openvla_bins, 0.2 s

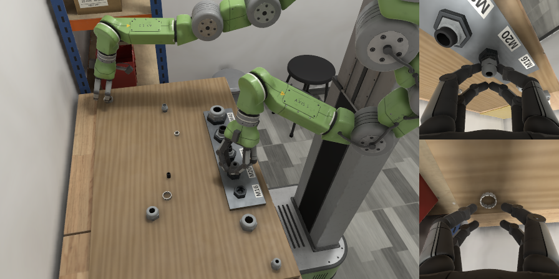R -388 -168 1241, -30 68 67, 12 72 -68, 42, tips 18 -28 146, 18 29 146, -18 29 146, -18 -28 146. L 65 81 980, -21 86 47, 82 42 -39, 22, tips 18 19 147, 18 -19 147, -18 -8 142, -18 7 143. Base. Camera 832, 1 -69 -72

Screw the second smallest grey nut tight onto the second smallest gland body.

128 128 128 128 128 128 85 128 128 128 128 128 128 128 128 128 128 128 128 128 129 129 128 128 128 14 128 128 128 128 128 128 128 128 128 128 128 128 128 128 128
